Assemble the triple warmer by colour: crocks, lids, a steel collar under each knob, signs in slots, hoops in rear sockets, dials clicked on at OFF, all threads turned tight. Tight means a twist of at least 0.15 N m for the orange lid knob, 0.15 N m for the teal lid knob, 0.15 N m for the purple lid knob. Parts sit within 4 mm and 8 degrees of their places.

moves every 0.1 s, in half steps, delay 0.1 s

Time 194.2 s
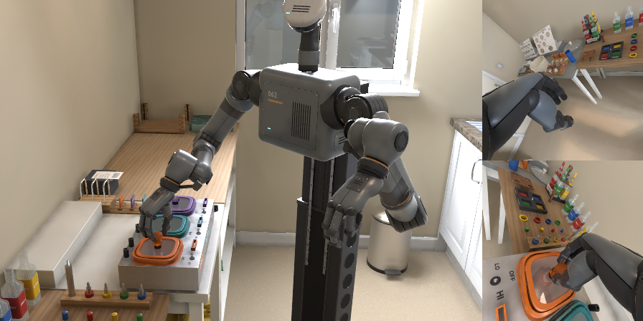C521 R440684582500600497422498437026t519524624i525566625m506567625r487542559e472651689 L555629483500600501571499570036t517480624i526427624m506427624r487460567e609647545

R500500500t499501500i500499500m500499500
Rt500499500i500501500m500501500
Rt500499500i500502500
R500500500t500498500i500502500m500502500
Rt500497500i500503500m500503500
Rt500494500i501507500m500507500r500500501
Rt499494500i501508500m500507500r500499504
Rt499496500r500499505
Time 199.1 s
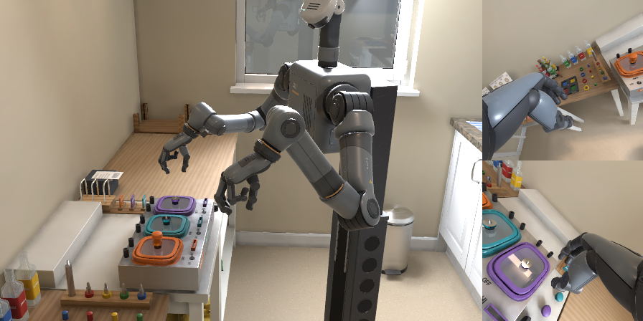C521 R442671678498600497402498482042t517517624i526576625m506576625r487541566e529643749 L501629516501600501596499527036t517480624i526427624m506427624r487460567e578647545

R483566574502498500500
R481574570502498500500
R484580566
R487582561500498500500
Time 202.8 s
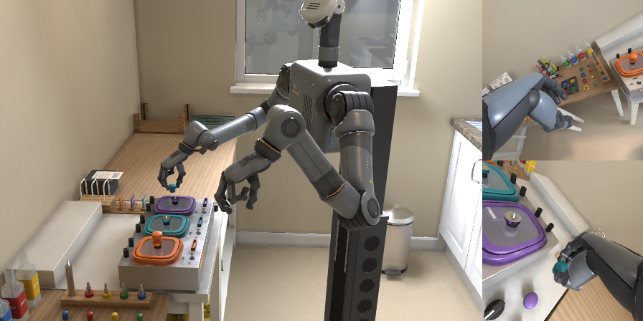C521 R437689686498600498411498454022t517529623i525568625m506567624r487541558e531637755 L501629517501600501596499527036t517480624i526427624m506427624r487460567e578647546

R504454418500462498500t503517495r500501498
R504460420500462500500t503520494i499489497m500490496r500501499
R506466420500462500500t503526490i499486496m500487495r500501499
R506470418498464500500t504531488i499484495m500485494
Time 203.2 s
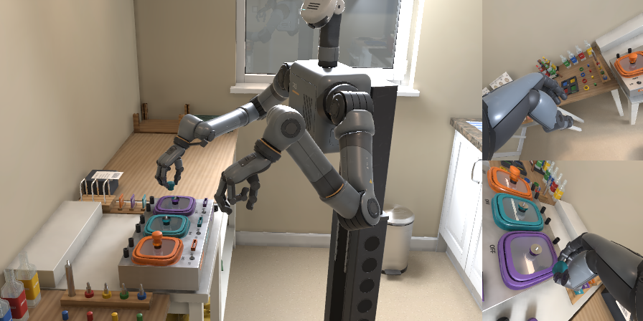C521 R439682670498600499426498433022t517529623i525568624m506567624r486542557e520634752 L501629517501600501596499527036t517480624i526427624m506427624r487460567e578647546

R504472418498464500500
R504476418500462500500
R504480418500462500500t504529488
R506484418500462500500t503528489m500486494
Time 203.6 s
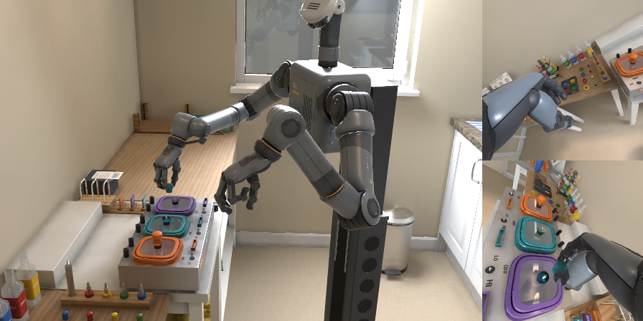C521 R440677652498600499447498415021t517529623i525567624m506567624r486543556e508633744 L501629517501600501596499527036t517480624i526427624m506427624r487460567e578647546

R506486420498462500500t503527490i499485496m500487495
R506488420498462500500
R504494418500464500500t503525491i499486496
R504500420500464500500t503524491i499487496m500488495
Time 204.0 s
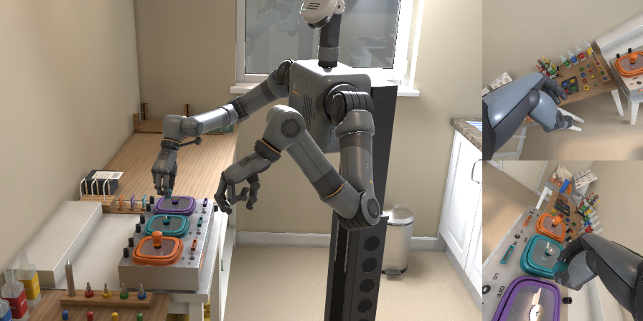C521 R441674634499600499474498404021t517529623i525568625m506567624r486543556e497633732 L501629517501600501596499527036t517480624i526427624m506427624r487460567e578647546

R505512428500466500500t503523492
R505520438500472500500t503522493m500489496
R504522460498482500500i499488497
R501520480498492500500
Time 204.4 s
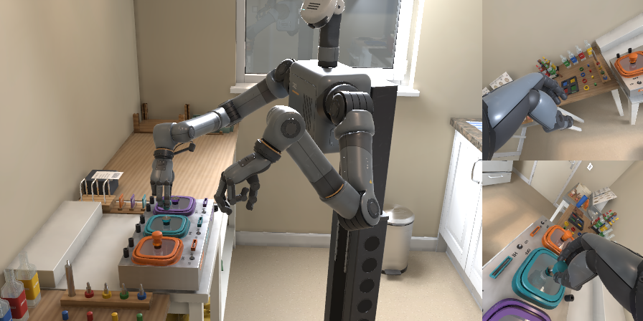C521 R442679621499600499495499400022t517529623i525567625m506567624r486543556e491633720 L501629516501600501596499527036t517480624i526427624m506427624r487460567e578647546

R501514496
R500504500500500500500
R500500502
hold
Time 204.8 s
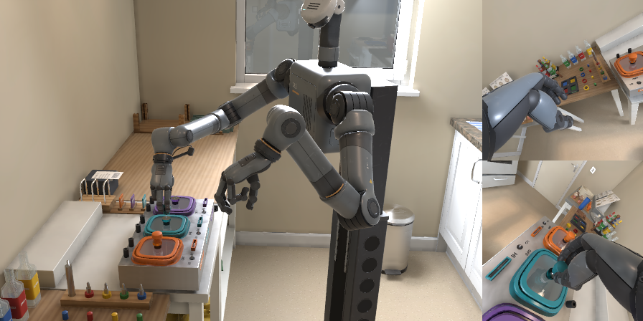C521 R442680620499600499495499400022t517529623i525568625m506567624r486543556e491633719 L501629517501600501596499527036t517480624i526427624m506427624r487460567e578647546

Rt502521493m500490496
hold
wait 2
Rt502522492m500489496
hold
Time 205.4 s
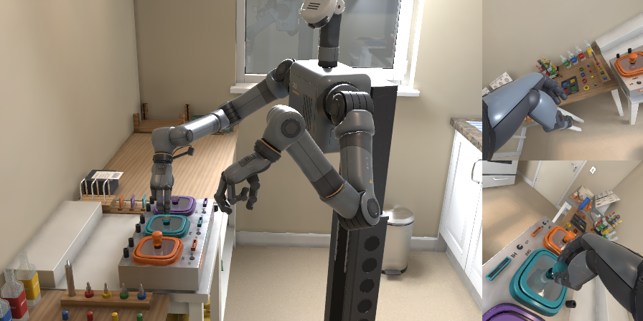C521 R442680620499600499495499400021t517529623i525568625m506567624r486543556e491633719 L501629517501600501596499527036t517480624i526427624m506427624r487460567e578647546

hold
R500504500498500500500t503523492i499487496
R498508500498500498500
R498508500498500498500
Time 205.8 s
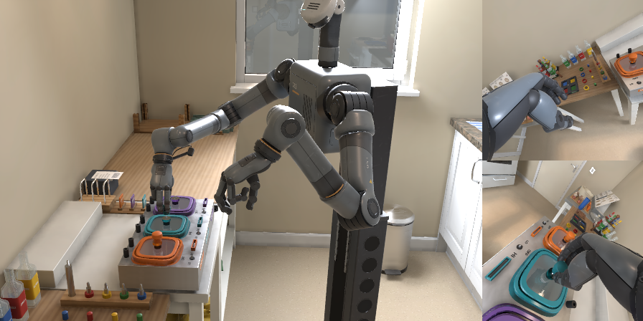C521 R442681620500600498495498400021t517529623i525567625m506567624r486543556e491634719 L501629517501600501596499527036t517480624i526427624m506427624r487460567e578647546

R500506500
R500506500t503524491m500488495
R500506500
R500504500
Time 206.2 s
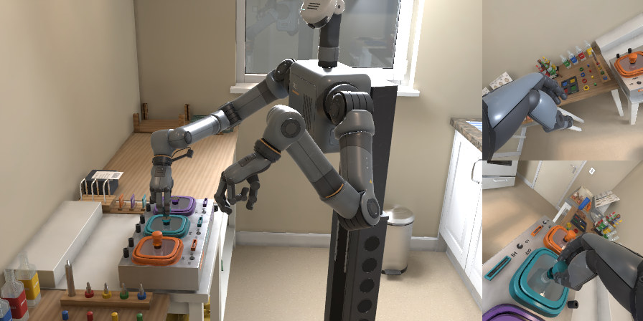C521 R441682620500600498495498400021t517529623i525567625m506567624r486543556e492634719 L501629517501600501596499527036t517480624i526427624m506427624r487460567e578647546

R500504500
hold
R502502500t503525491i499486496
hold
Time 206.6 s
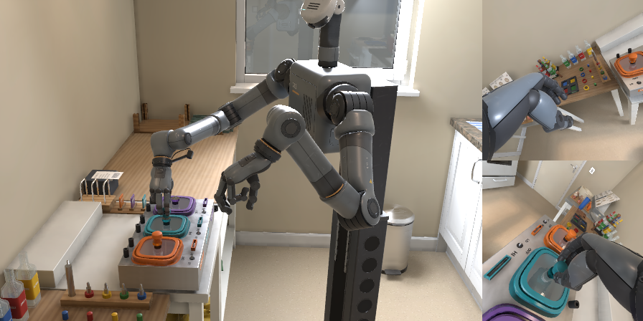C521 R442683620500600497495497400021t517529623i525567625m506567624r486543556e492634719 L501629517501600501596499527036t517480624i526427624m506427624r487460567e578647546

hold
hold
R500502500502500502500t502519494i499490497m500491497
R500504500502508502500t502514496i499492498m500493498
R502504500502546500500t502511497i500493498m500494498
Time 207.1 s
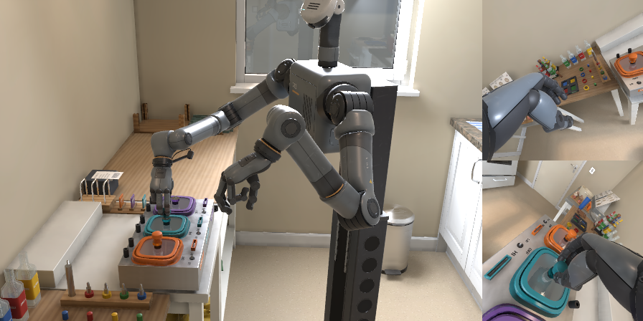C521 R442683620499600498493498400022t517529623i525567625m506567624r486543556e492635719 L501629517501600501596499527036t517480624i526427624m506427624r487460567e578647546

R502502500502586500500t501509498i500494499m500495499
R504502501500604500500t501508498i500495499m500496499e559564495
R504502501500610502500t501507498i500496499m500497499
R502502500500612502500t501506499
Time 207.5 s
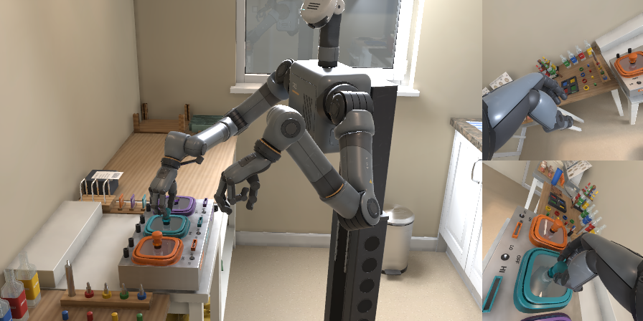C521 R442683620499600498430498429023t517528623i525568625m506567625r486543556e503646717 L501629517501600501596499527036t517480624i526427624m506427624r487460567e578647545

R500502500500610500500i500496499
R500502500500610500500t501505499m500497499r500500501
R500502500502612500500t501504499i500498499m500498499e517516403
R500502500502610500500t500502500i500499500m500499500e481486414
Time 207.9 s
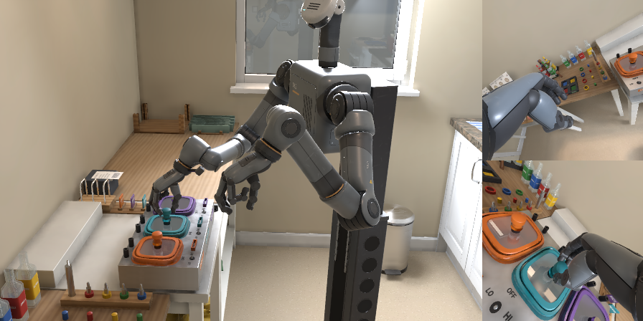C521 R442683620499600497400499493023t517527624i525568625m506567624r486543557e510654699 L501629516501600501596499527036t517480624i526427624m506427624r487460567e578647545

R500500502502594500500t499500500i500501500m500501500r500500499e470474429
R500500502502520500500t500499500i500501500m500501500r500500499
R500500502502438500500t500498500i500502500m500502500
R501498506502398500500t500498500i500503500m500503500
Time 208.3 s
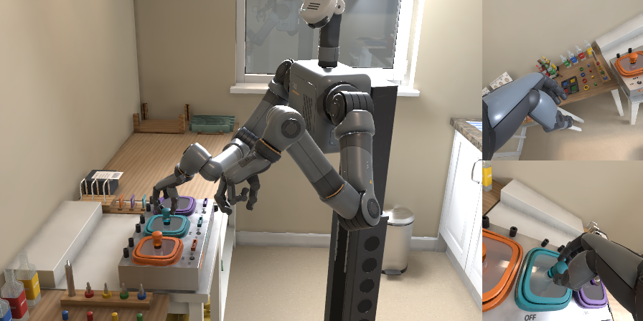C521 R442684620499600498402499520027t517525624i526569624m506568624r486543556e506651698 L501630516501600501596499527036t517480624i526427624m506427624r487460567e578647546

R501498508500390500500t500496500i500503500m500504500
R501500504498388500500r500500501
R500498500498388500500r500499502
R500498498500390500500
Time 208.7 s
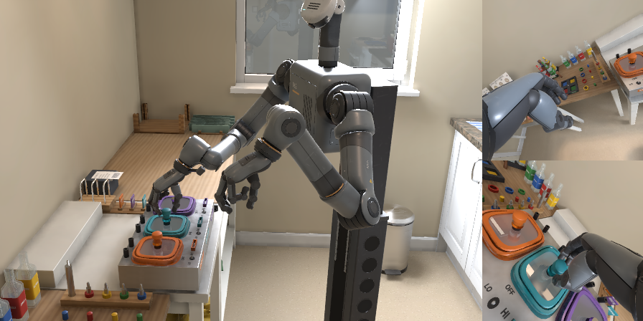C521 R442684621499600499418499442034t517522624i526573625m506572624r486542557e502645717 L501629517501600501596499527036t517480624i526427624m506427624r487460567e578647546

R498496500500390500500
R498496502498394500500
R497496504498396500500i500499500
R495498503498398498500
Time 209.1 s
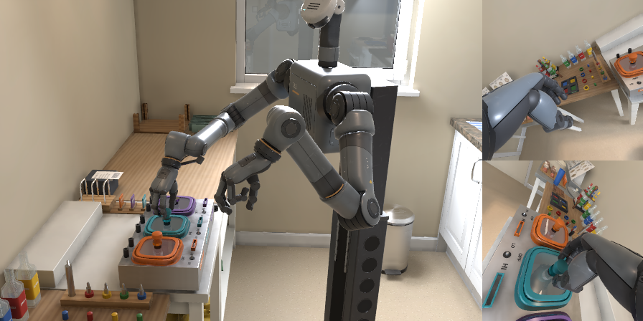C521 R442684621499600500474499403035t517522624i526573625m506572624r487542558e490631722 L501629517501600501596499527036t517480624i526427624m506427624r487460567e578647546

R496498499498396498500
R499496496498392498500i500498500
R501496496498390500500t500502500i500499500m500499500r500499505
R500496498498390500500t500505500m500495500r500499509
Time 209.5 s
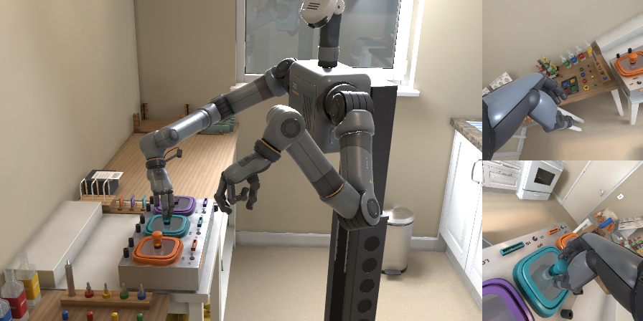C521 R441684621499600500550500413035t517522624i526573625m506573624r487542558e482623705 L501629517501600501596499527036t517480624i526427624m506427624r487460567e578647546

R500496498500392500500i500501500r500499508
R500496498502454498500t499505500m500501500
R502498500502544498500t499500500i500499500m500499500r500500501
R501500506500596500500t500504499i500496500m500498500r500500499e512532619
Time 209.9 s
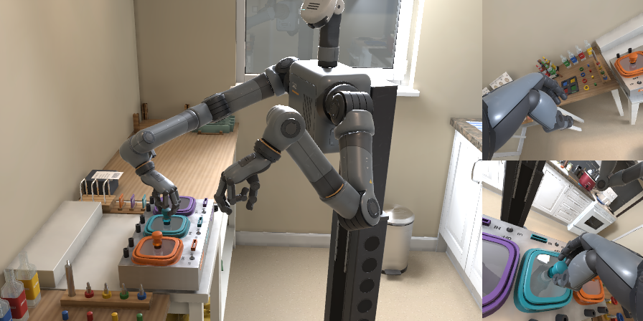C521 R441684620499600500584501446029t517526624i526573625m506570624r487540567e480620695 L501630516501600501596499527036t517480624i526427624m506427624r487460567e578647546

R502500510498608502500m500496499r500500497
R503500507498608502500t501505499i500497499
R504500499500608500500i500498499m500496499r500500497e541536589
R503500494498604500500r500500497e549550562
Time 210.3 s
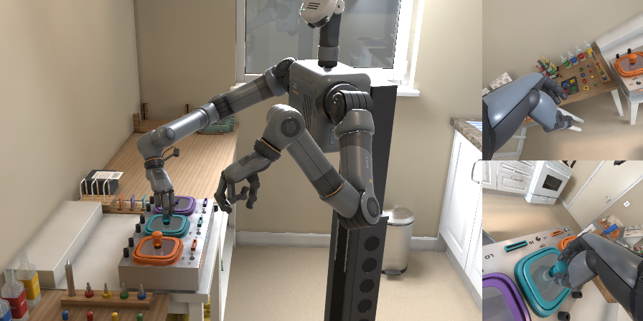C521 R441684622499600500521500402025t517529623i526570624m506570625r487540564e486627718 L501629517501600501596499527036t517480624i526427624m506427624r487460567e578647546

R503500494498604500500r500500497
R503498496498604502500e554562514
R502500498498606502500r500501498
R503500496498610502500i500499500
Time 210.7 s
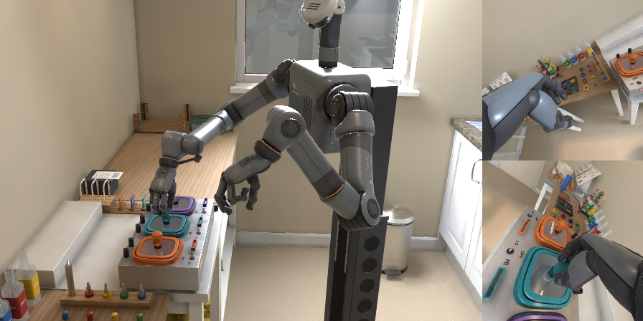C521 R442683621500600499439499420025t517528623i526569624m506569625r487541561e497640721 L501629517501600501596499527036t517480624i526427624m506427624r487460567e578647545

R501500496500612502500
R501500496500612502500
R501500496500610502500
R500500498500610502500t500502500m500498500
